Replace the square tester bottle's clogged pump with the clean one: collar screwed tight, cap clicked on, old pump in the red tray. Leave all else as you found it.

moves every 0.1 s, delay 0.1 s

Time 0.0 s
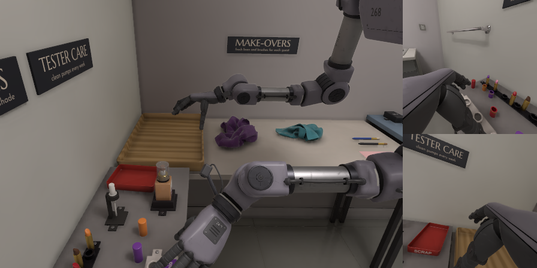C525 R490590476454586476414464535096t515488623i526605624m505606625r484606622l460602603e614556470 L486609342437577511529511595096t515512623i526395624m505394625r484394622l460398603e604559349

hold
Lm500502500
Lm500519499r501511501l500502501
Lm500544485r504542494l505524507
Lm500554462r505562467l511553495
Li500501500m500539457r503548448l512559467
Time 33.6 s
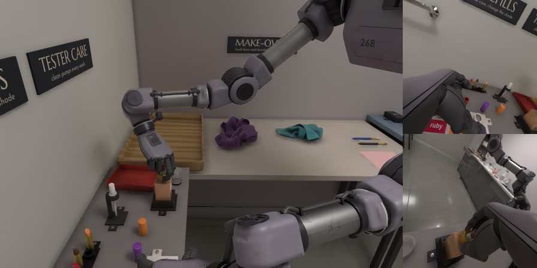C525 R473612419500600500570500429025t516526624i522566625m505566625r488543556l472540551e530548443 L486605337477558578596500528053t515500624i525407626m505457574r489460566l473462559e592563340

R500500500500507500500t500500499i500501500m500501500
R500500499500514500500t500498500i500503500m500503500
R500501500500531500500t500495500i501505500m500505500r500499503l500499502
R500501500500546500500t499496500i500505500r500498506l500499504
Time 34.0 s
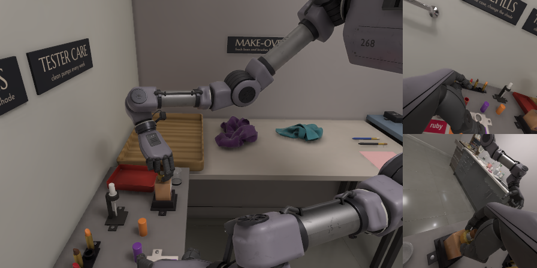C525 R472612419500600500559500420029t516524624i522568625m505569625r488543556l472540551e532551446 L486605337477558578596500528053t515500624i525407626m505457574r489460566l473462559e592563340

R501501501500555500500t499499500i500502500m500502500r500497507l500499504
R501500499500557500500r500499506l500499505
R500500499499557501500r500500504
R500500499499556501500l500499503
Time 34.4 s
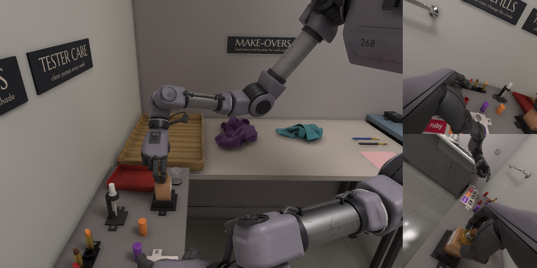C525 R472612419501600501487501401034t515522624i523571625m505572625r489540564l473539557e548564459 L486605337477557579596500528053t515500624i525407626m505457574r489460566l473462559e592563340

R500501499499556501500
R500500499500557501500r500500501l500499501
R500500499500555501500
R499500500500556501500
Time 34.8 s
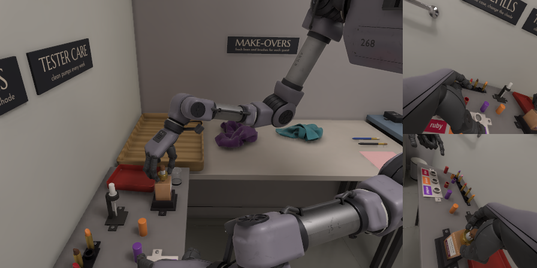C525 R472612419501600500420501440034t515522624i523571625m505572625r489540566l473538559e566573457 L486605337477558579596500528053t515500624i525407626m505457574r489460566l473462559e592563340

R499500500501557501500
R500500499501556500500
R500500499501556500500
R499500499502556500500
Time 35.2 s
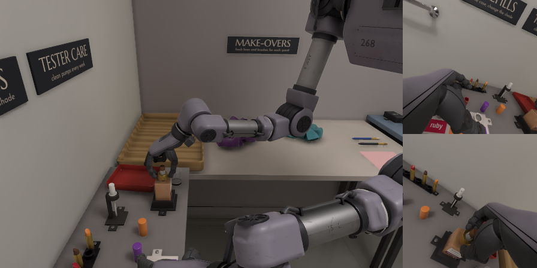C525 R472613419501600499403501525034t515522624i523571625m505572625r489540566l473537559e574573436 L486605337477558578596500528053t515500624i525407626m505457574r489460566l473462559e592563340

R499500500502557500500
R499499500502556500500
R500499500501556500500
R500499500501556500500
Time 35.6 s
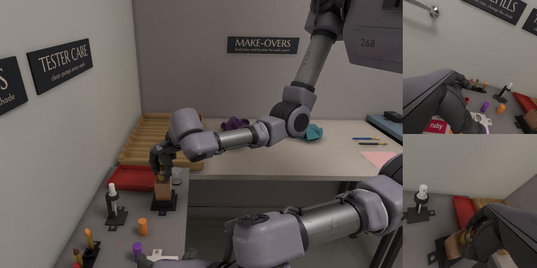C525 R472613419500600499442501582034t515522624i523571625m505572625r489540566l473537559e566568427 L486605337477558578596500528053t515500624i525407626m505457574r489460566l473462559e592563340

R500499500501556499500
R500499501501555499500
R500498501501547499500
R501498501501537499500
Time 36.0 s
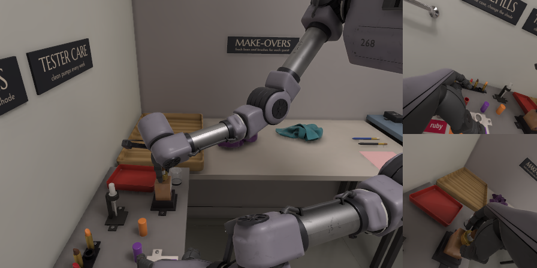C525 R472613419499600500524501597034t515522624i523571625m505572625r489540566l473537559e543552419 L486604337477558578596500528053t515500624i525407626m505457574r489460566l473462559e593563340

R502499500501521499500
R501499500500509499500
hold
hold
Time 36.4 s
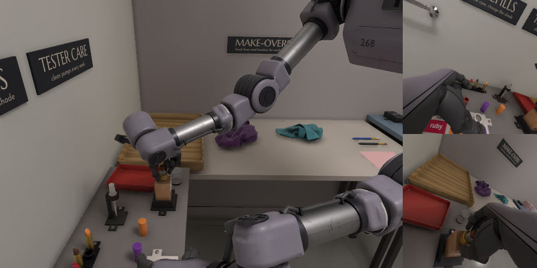C525 R472612419500600500542500591034t515522624i523571625m505572625r489540566l473537559e537547418 L486605337477558578596500528053t515500624i525407626m505457574r489460566l473462559e592563340

R499500500500499500500t500501500i500498500m500499500
R499500500500498500500t500504500i500495500m500495500
R500500500500497500500i500495500
R501500500500495500500t500504500i500495500m500495500
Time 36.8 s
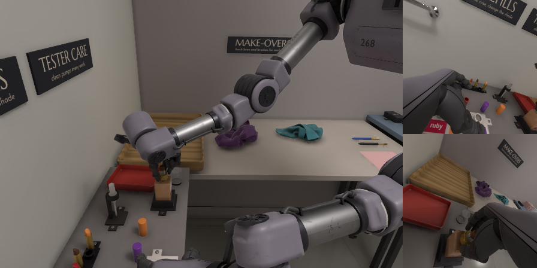C525 R472612419500600500540500592028t515525624i522567625m505568625r489540566l473537559e538547418 L486605337477558578596500528053t515500624i525407626m505457574r489460566l473462559e592563340

R501501500500487500500t500498500i500495500m500495500
R500501500500478500500i500499500m500498500
R500501500500464500500t500506499i500498499m500499499r500500499
R500500499500452500500t501512498i500495498m500497498r500500497l500500498
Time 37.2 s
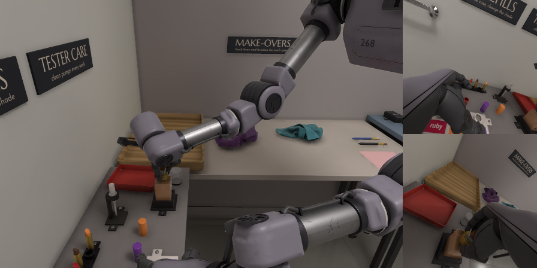C525 R472612419500600500510500599026t515524624i522565625m505565625r489540566l473537559e546555420 L486605337477558579596500528053t515500624i525407626m505457574r489460566l473462559e592563340

R501500499500447500500t501516497i499493498m500494498
R500500500501445500500t501513497m500494498r500500497l500500497
R500500500501444501500t501513497i499492498m500493498r500500497
R500500500500445501500l500500498
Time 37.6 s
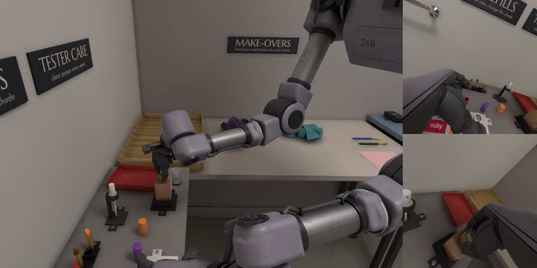C525 R472612419501600500438500579023t515526624i522564625m505565625r489540562l473537556e565567425 L486605336477558579596500528053t515500624i525407626m505457574r489460566l473462559e592563340

R500500500499445500500r500500497l500500498
R500500500500444500500l500500498
R500500501500444501500r500501497l500501498
R500500501499445501500
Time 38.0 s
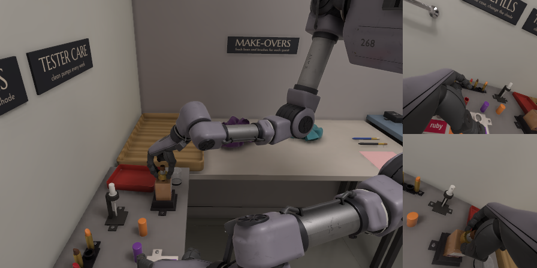C525 R472612419501600501401501512023t516526624i522564625m505564625r488541558l473538554e574574438 L486605336477558578596500528053t515500624i525407626m505457574r489460566l473462559e592563340

R500500501499446500500
R500500500499445500500t500514496r500501498l500501498
R500500501499444500500
R500500501499443500500
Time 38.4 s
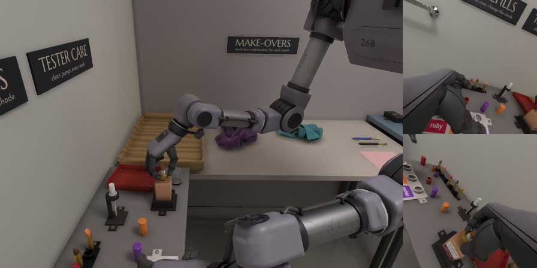C525 R472612419500600501420501439023t516526624i522564625m505564625r488542556l473539552e568573454 L486605336477558578596500528053t515500624i525407626m505457574r489460566l473462559e592563340

R500500501499444499500
R500500501499444499500
R500500501499445499500
R499500501499445499500
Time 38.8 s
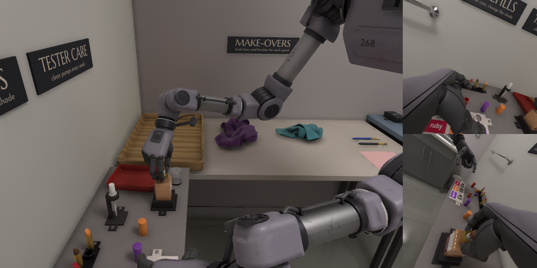C525 R473612419499600501487501401023t516526624i522564625m505564625r488542556l472539551e551566460 L486605337477558578596500528053t515500624i525407626m505457574r489460566l473462559e593563340

R499499501500445499500
R499499501500446499500
R500500500500453499500
R500499500500463499500
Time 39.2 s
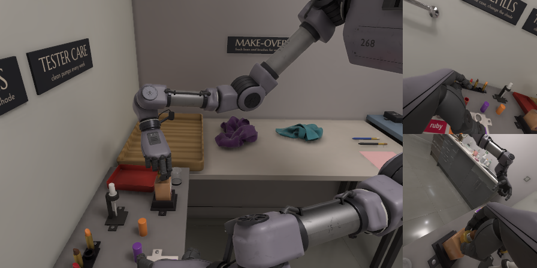C525 R472612419499600500557500418023t516527624i522564625m505564625r488542556l472539551e534553448 L486605337477558578596500528053t515500624i525407626m505457574r489460566l473462559e593563340

R501499500500478499500
hold
Rt499513497r500501500l500501499
Rt499511497i500494498m500495498
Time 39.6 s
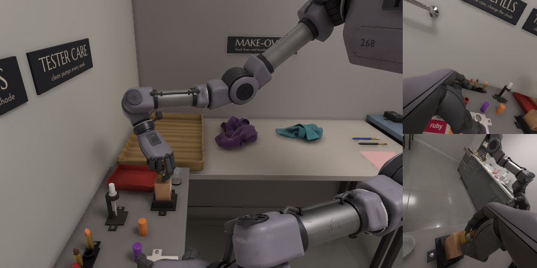C525 R473612419500600500571500430023t515527624i522564625m505564625r488542556l472539551e530548443 L486605337477558578596500528053t515500624i525407626m505457574r489460566l473462559e592563340

Rt499509498i500495499m500496499
hold
Rt500505499i500497499m500498499
Rt501500500i500499500m500499500
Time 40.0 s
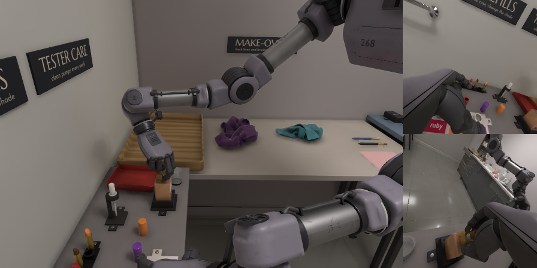C525 R473612419500600500571500430024t514526624i522565625m505565625r488543556l472540550e530548443 L486605337477558578596500528053t515500624i525407626m505457574r489460566l473462559e592563340

R499500500500503500500i500501500m500500499
R499500500500508500500t500499500m500501500
R500501500500521500500i500501500
R500501500500539500500t499499500i500501500m500501500
R501501500500551500500t500497500i500504500m500504500
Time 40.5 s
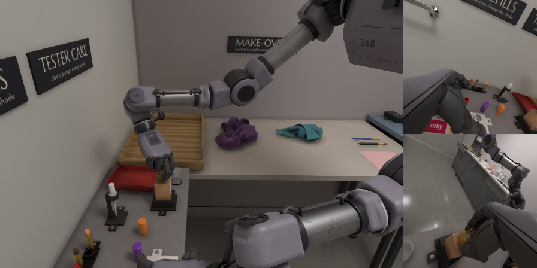C525 R472612419500600500561500420027t515524624i522566626m505566625r488543556l472540550e532552447 L486604336477558578596500528053t515500624i525407626m505457574r489460566l473462559e592563340

R501501500500555500500
R500500499500556501500t500499500
R500500499499557501500i500502500m500502500r500498504l500499504
R500500499499556501500m500501500r500499505
